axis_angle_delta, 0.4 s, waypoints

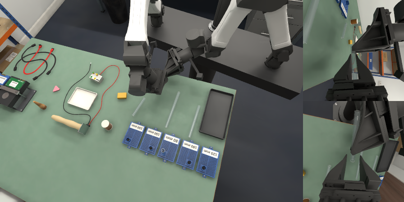R 379 -82 95, -21 28 -94, -20 93 32, 38. L 357 -84 90, 74 -62 -26, 18 -18 97, 13. Camera 711 137 731, -31 -30 -90, -51 85 -10

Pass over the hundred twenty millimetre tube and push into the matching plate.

right position: 2.4 -2.1 4.0; gripper: 3.3
left position: 1.4 5.5 -2.0; rotation: -0.31 0.64 0.70 8.5; gripper: 0.8
